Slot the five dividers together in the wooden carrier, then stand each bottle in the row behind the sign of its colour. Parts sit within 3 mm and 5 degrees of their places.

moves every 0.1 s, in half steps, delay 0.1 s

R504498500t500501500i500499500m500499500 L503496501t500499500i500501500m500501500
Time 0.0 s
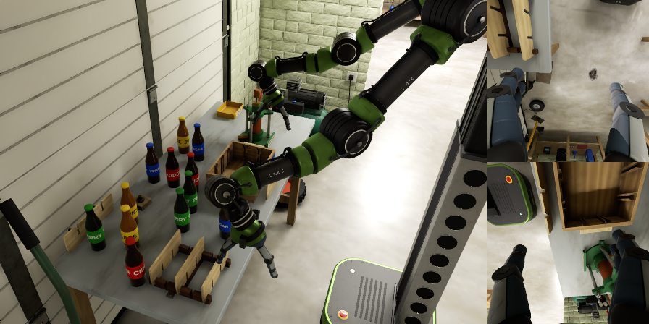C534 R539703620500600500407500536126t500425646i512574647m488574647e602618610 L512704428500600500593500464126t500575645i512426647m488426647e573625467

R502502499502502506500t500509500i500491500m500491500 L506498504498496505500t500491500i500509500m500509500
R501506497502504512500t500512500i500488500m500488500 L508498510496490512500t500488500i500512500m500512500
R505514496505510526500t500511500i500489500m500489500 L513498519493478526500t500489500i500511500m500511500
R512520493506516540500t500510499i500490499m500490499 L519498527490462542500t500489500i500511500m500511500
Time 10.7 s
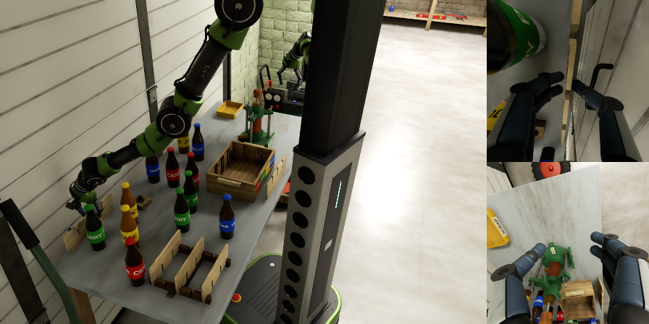C534 R566701721500600500589500454068t500457645i512542647m488542647e578645627 L372747516500600500406500535008t500512645i512487646m488487646e458639510

Lt500495500i500504500m500504500
L502496499t500495500i500504500m500504500
L500486500t500499500i500501500m500501500
L502470499t500491495i500507497m500507497
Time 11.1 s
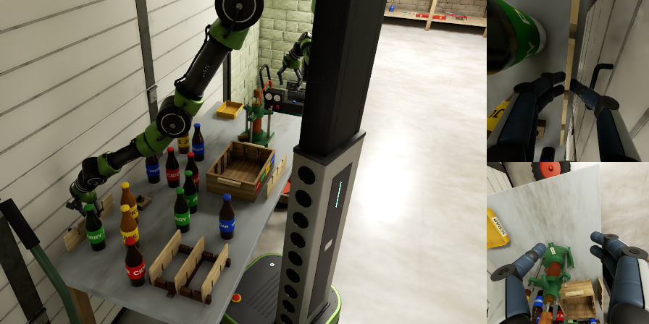C534 R566701721500600500589500454068t500457645i512542647m488542647e578645627 L372746516500600500406500535003t500509646i512489647m488489647e458639510

L500444500500508500500t500481489i500515493m500514493
L502416499500516500500t500475484i500520490m500519490
L504384499500530500500t500477486
L509356501499544498500i500520490m500519491
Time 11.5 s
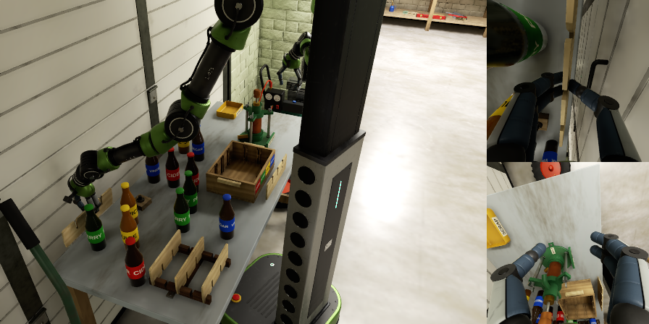C534 R566701721500600500589500454068t500457645i512542647m488542647e578645627 L372736516500600500409500541000t500506644i512490646m488490646e466643510

L515340507499556498500
L527336516499564498500
L553352534499570498500
L581374551499574498500
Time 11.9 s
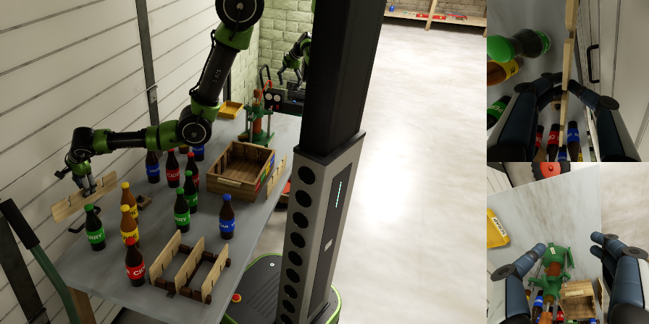C534 R566701721500600500589500454068t500457645i512542647m488542647e578645627 L375711518500600499426501567000t500506644i512490646m488490646e474646510

L609406570499578496500
L627432583499582496500
L637456592499584496500
L640470595499588498500
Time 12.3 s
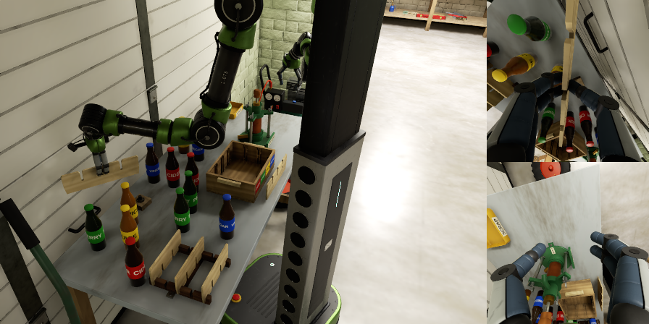C534 R566701721500600500589500454068t500457645i512542647m488542647e578645627 L393699530500600497460502592000t500506644i512490646m488490646e486649511

L643482596499590498500
L644488596499592498500
L645492597497594499500
L645494597497594499500
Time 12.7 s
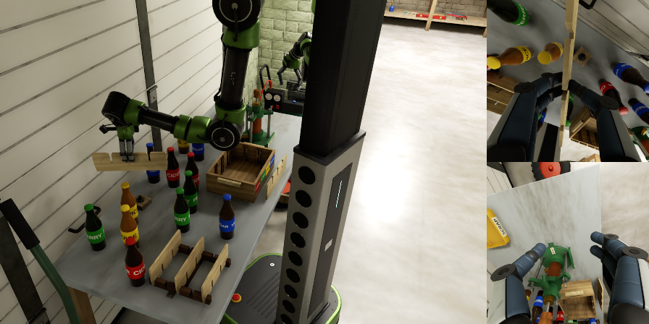C534 R566701721500600500589500454068t500457645i512542647m488542647e578645627 L414696545499600496507504600000t500506644i512490646m488490646e498651512

L645498597497594499500t500479488
L645500597499594498500
L644502596499594498500
L644502596499594498500
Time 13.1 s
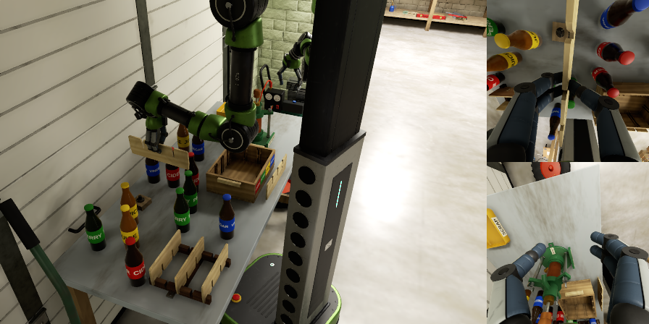C534 R566701721500600500589500454068t500457645i512542647m488542647e578645627 L436696560496600495553506584000t500506644i512490646m488490646e506651510

L644506596500592500500
L645506597500590500500
L644510596503586501500
L646512595503584501500
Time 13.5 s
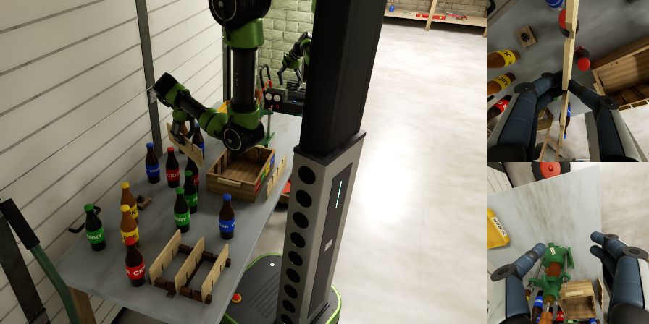C534 R566701721500600500589500454068t500457645i512542647m488542647e578645627 L458696575493600497586508550000t500506644i512490646m488490646e507651507

L644516596503582501500
L644520596503580501500
L642530594500576500500
L639544591500574500500
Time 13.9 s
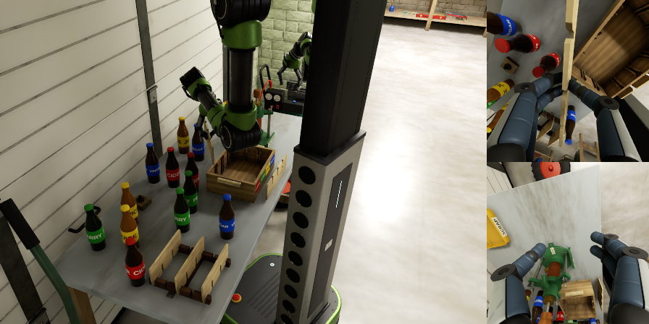C534 R566701721500600500589500454068t500457645i512542647m488542647e578645627 L480699589491600500599509510000t500506644i512490646m488490646e504651509

L627568583497568499500
L609588570499562498500
L578596550499550498500
L547590529499538498500
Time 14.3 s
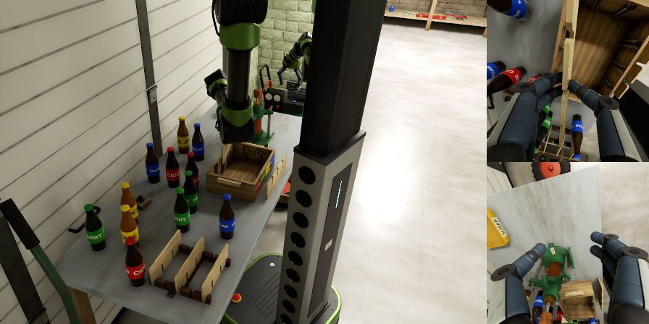C534 R566701722500600500589500454068t500457645i512542647m488542647e578645627 L498711601491600502597510476000t500506644i512490646m488490646e502651519

L524564512501524497500
hold
hold
hold
